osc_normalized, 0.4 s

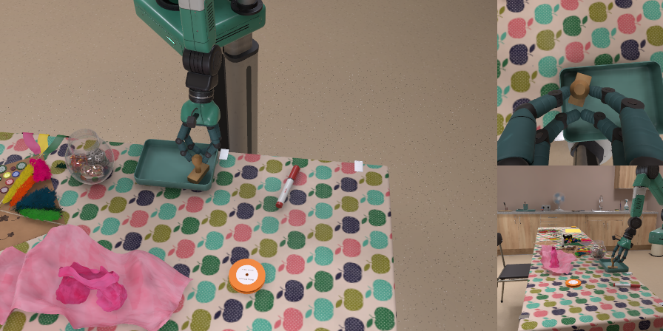R 281 394 69, 29 24 -93, 66 -75 1, 22, tips 18 -19 146, 18 19 146, -18 7 142, -18 -7 142. Camera 723 1180 1099, -39 -51 -77, -79 61 -1

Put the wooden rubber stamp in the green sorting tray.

[-0.002, 0.002, -0.008, 0.000, 0.000, 0.000, 0.47, 0.000, -0.078, 0.011, 0.000, 0.093, 0.015, 0.000, 0.063, 0.012, 0.000, -0.063, 0.012]
